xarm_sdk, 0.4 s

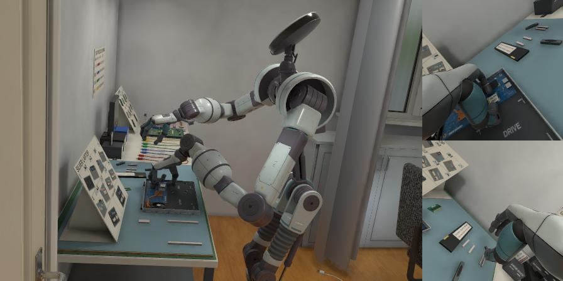R 623 -285 179, 40 -6 -91, 90 22 38, 46, tips 21 25 153, 34 91 155, 9 92 155. L 564 -26 25, 0 0 -100, -99 11 0, 15, tips 25 -32 133, 26 -82 135, 9 -54 88. Base. Camera 702 1826 751, -18 -95 -25, -98 15 11
right.set_servo_cartesian([623.2, -285.4, 178.7, 157.2, 7.9, 100.3])
right.set_gripper_position(332)
right.move_thumb(21.4, 24.7, 153.2)
right.move_index(33.7, 91.4, 154.6)
right.move_middle(9.3, 91.8, 154.8)
left.set_servo_cartesian([564.2, -25.8, 25.2, -180.0, 0.0, -96.6])
left.set_gripper_position(110)
left.move_thumb(24.9, -32.3, 133.2)
left.move_index(25.8, -82.1, 135.2)
left.move_middle(8.8, -54.2, 88.4)
base.move(0.0, 0.0, 0.0)

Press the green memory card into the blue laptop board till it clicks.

right.set_servo_cartesian([623.2, -285.3, 178.4, 157.2, 7.9, 100.3])
right.set_gripper_position(331)
right.move_thumb(21.3, 24.9, 153.2)
right.move_index(33.7, 91.8, 154.5)
right.move_middle(9.4, 91.5, 154.9)
left.set_servo_cartesian([564.2, -25.8, 30.3, -180.0, 0.0, -96.6])
left.set_gripper_position(122)
left.move_thumb(23.9, -32.1, 133.2)
left.move_index(25.7, -83.9, 135.2)
left.move_middle(8.8, -54.3, 91.6)
base.move(0.1, -0.1, 0.0)
